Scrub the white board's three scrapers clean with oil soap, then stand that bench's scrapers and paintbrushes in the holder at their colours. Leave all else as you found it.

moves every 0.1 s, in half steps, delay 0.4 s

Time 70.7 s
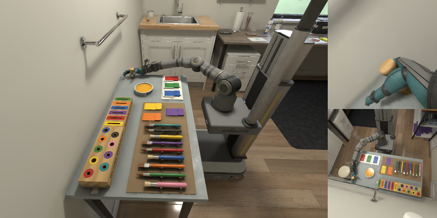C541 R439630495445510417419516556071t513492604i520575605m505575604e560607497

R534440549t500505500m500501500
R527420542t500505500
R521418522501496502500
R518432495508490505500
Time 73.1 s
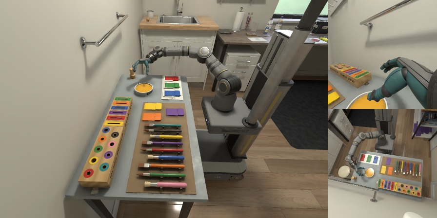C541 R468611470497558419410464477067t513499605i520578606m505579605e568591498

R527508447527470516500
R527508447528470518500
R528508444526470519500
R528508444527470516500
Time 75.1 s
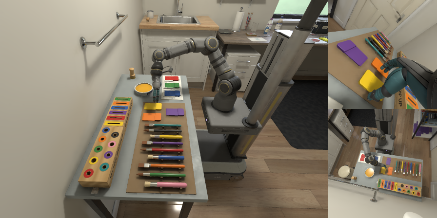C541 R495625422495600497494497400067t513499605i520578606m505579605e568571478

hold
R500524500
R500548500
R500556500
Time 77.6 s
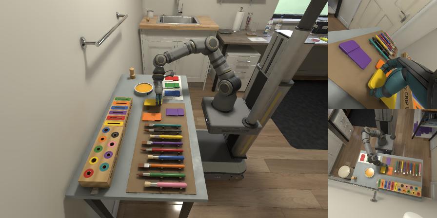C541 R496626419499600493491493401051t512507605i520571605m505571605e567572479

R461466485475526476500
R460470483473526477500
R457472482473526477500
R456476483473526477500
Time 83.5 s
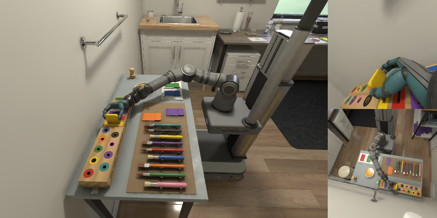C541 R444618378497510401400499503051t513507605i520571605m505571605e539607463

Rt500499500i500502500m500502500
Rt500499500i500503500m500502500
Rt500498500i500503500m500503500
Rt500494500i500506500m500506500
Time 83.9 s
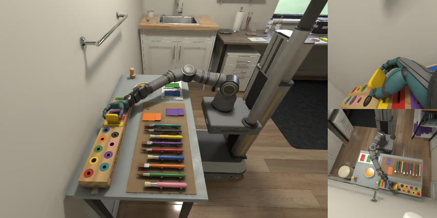C541 R444618378497510401400499503054t513505605i520572605m505572605e539607463

Rt500495500
hold
hold
R505496516501498502500
R513492542
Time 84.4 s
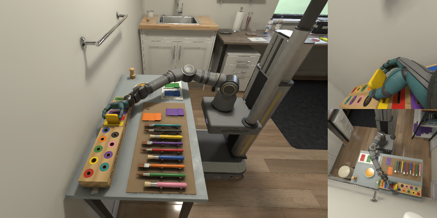C541 R444618378497510401400499503060t513503605i520576606m505575605e539607463

R523486569507492507500
R534486585517484515500
R543486591523476521500
R548490593525474524500e534472556
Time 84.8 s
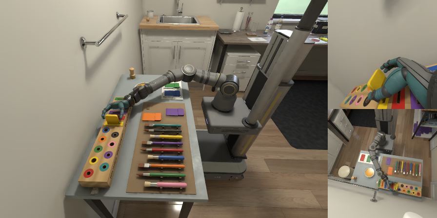C541 R444618379497511401400498503067t513500605i520579606m505579605e540607466

R552490590525472524500e535476551
R553492589528472525500
R555492588527474523500
R556492586527474523500
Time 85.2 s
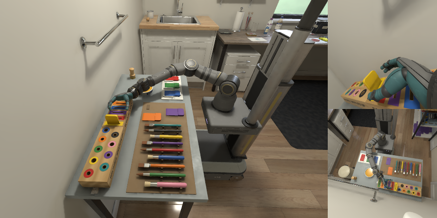C541 R450616393504519402401490494067t513500605i520579606m505579605e544602474

R557494584525472524500
R557494584526472526500
R558494586528472525500
R560496585528472525500
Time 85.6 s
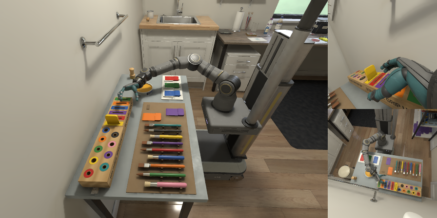C541 R460615410515537408406478475067t513500605i520579606m505579605e551597483

R559496583527472523500
R559498583525472524500
R561496582525472524500
R561498582527472523500
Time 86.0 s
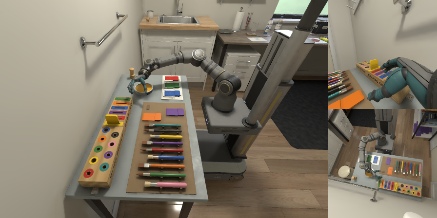C541 R472615428523557421417469453067t513500605i520579606m505579605e559592491

R562500581528474525500
R562500581528474525500
R562500581528472525500
R562502581527472523500
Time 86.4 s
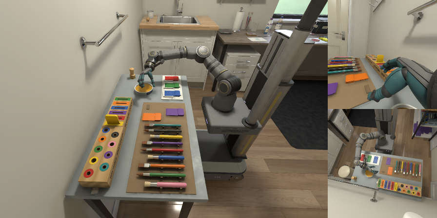C541 R483615444525573436432466435067t513500605i520579606m505579605e566588494

R562504581527472523500e546490516
R564506580525474524500
R564506580525474524500
R564508580527474523500
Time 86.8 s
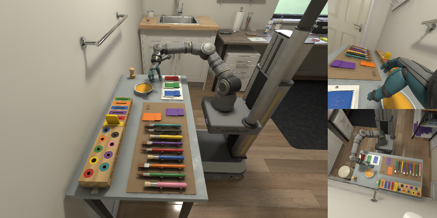C541 R493616458522585452447469421067t513500605i520579606m505579605e572585497

R563510578527474523500
R563514578527474523500
R565518577527472523500
R563524576527474523500
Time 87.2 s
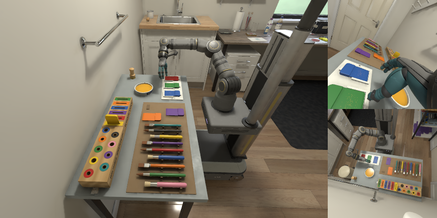C541 R507617475513595472468477408067t513500605i520579606m505579605e584582500

R554532565522478519500
R540536550516484514500
R524532530510490508500
R511518514
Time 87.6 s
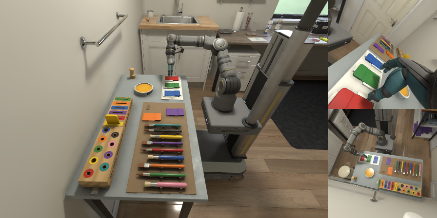C541 R518621491501600490487490401067t513500605i520579606m505579605e595580501

R502506503503498501500
hold
hold
hold
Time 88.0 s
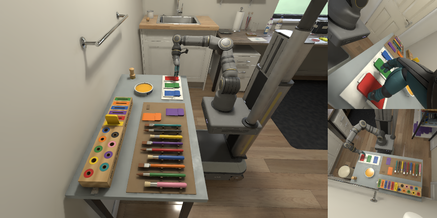C541 R525627500492600499497499400067t513500605i520579606m505579605e600580502

hold
hold
R497500499
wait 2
R499500498
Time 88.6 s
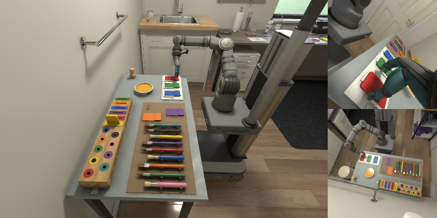C541 R525627500492600500498500400067t513500605i520579606m505579605e600580501

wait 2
R500522500
R500544500
R500552500
R499544498
R499526498
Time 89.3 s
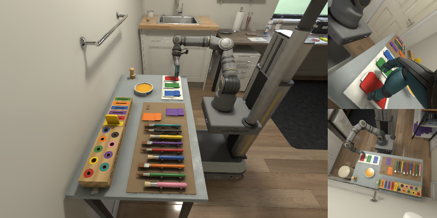C541 R525628500492600500498500400067t513500605i520579606m505579605e600580502

hold
hold
Rt500502500i500498500m500497500
Rt500508500i500492500m500492500
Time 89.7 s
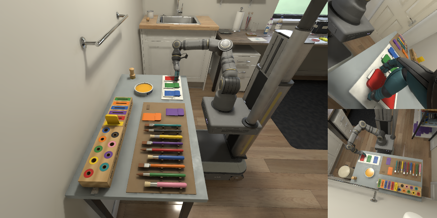C541 R525636500492600500498500400067t513500605i520579606m505579605e600583503

Rt500503500i499500500m500499500
Rt500506500i499496500m500498500
Rt501513500i499493500m500495499
Rt501518499i499490500m500491499
Ri500490500m500492499
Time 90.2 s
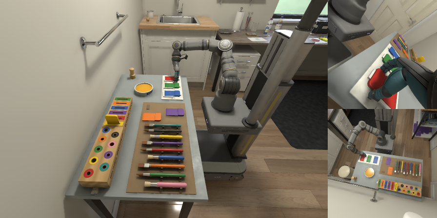C541 R525636500492600500498500400060t513504605i520577605m505575605e600583503

Rt501516498i500491500m500490499
Ri500490500
R500500500t500516498
R501496502
R506484501
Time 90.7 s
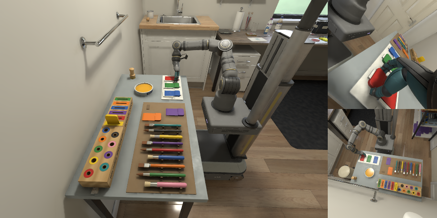C541 R525636500492600500498500400051t513509605i520573605m505572605e600582503

R506470498
R500452493498504497500
R490438485492508491500
R471432466483516485500
R457434452477522479500
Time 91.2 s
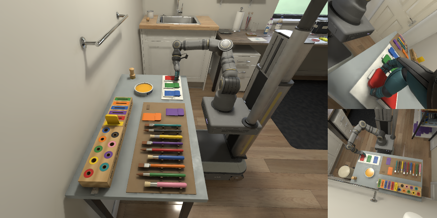C541 R525635500492600500498500400051t512508605i520572606m505572605e601582503

R446442439475524476500
R440450434475524476500
R436460432475524476500t502517498i499492499
R435466430473526477500
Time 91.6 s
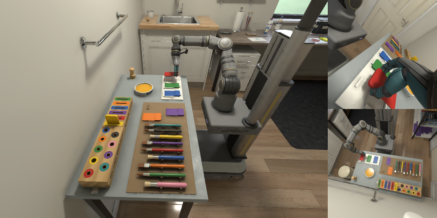C541 R522622494500600492488492401051t512508605i520572606m505572605e596579501

R434472428473526477500
R436474427473526477500e451518494
R434478428475526476500
R434480428475526476500
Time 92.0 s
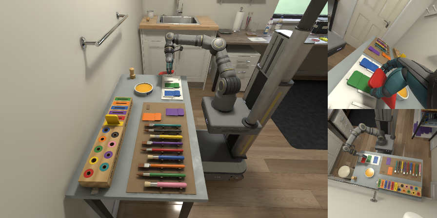C541 R511614481513596474471479407051t513508605i520572605m505572605e585580499

R435482425475526476500
R435484425473526477500
R435486425473526477500
R435488425473526477500
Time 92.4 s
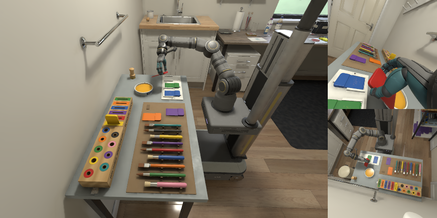C541 R501610469521588458454472416051t513508605i520572605m505572605e578583498

R435490425473526477500
R437490424473526477500
R437492424475526476500
R437494424475526476500
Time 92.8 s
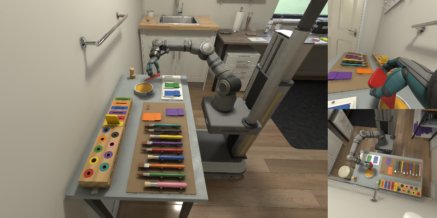C541 R487606452527574438434467432051t513508605i520572605m505572605e567586494

R437496424475526476500
R438496423473526477500
R440498422473526477500
R439498421475528476500
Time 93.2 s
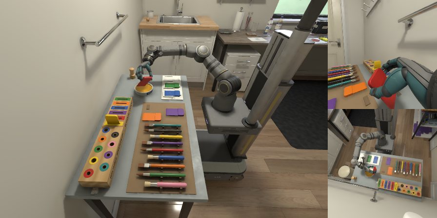C541 R475604437526558423419469449051t513508605i520572605m505572605e561588489

R440500419475528476500
R440502419476526478500
R443504420474526479500
R445504419475526476500
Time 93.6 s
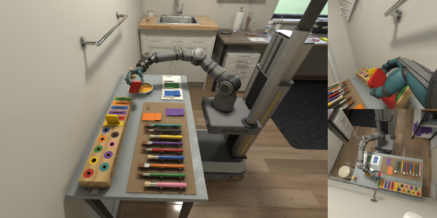C541 R465603424522542412410475466051t513508605i520572605m505572605e556591486

R448506417475528476500
R453510416476526478500
R464512426482520483500
R475512440488514489500
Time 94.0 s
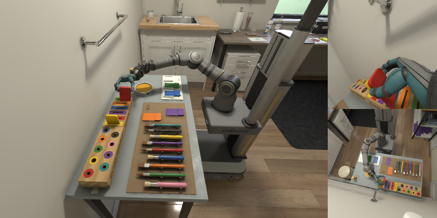C541 R452603406510522403402487487051t513508605i520572605m505572605e548594477

R489508464494508494500
R496504483
hold
hold
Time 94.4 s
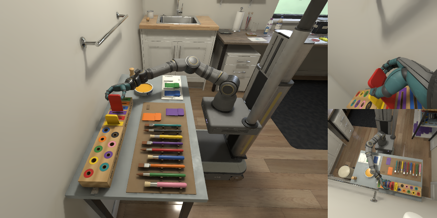C541 R445604392500509400400499500051t513508605i520572605m505572605e543598469

hold
hold
R499498503
R501498504
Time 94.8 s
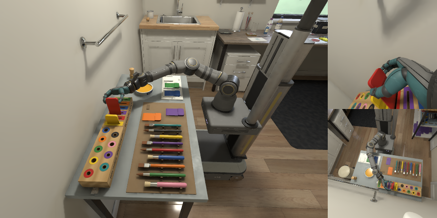C541 R444605390498508400400500502051t513508605i520572605m505572605e543599468

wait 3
R501502490501500502500
R500508481504500502500
R501512483
R500516493
